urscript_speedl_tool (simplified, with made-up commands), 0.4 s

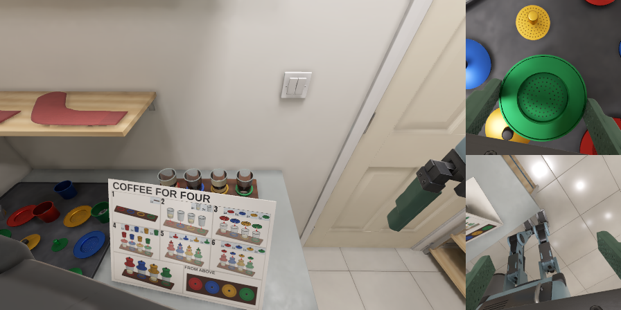R 255 206 102, 0 100 0, 92 0 -39, 110. L -717 558 266, -21 96 -21, -70 0 71, 87. Base. Head 15 40. Camera 620, 0 64 77, 100 0 0

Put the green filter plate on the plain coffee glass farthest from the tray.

right: speedl(in_tool([0.000, 0.000, 0.000, 0.00, 0.00, 0.00]), a=5)
right: rq_move(0)
left: speedl(in_tool([0.000, 0.000, 0.000, 0.00, 0.00, 0.00]), a=5)
left: rq_move(77)
set_base([-0.040, -0.139, -0.008])
set_head([0.00, 0.00])
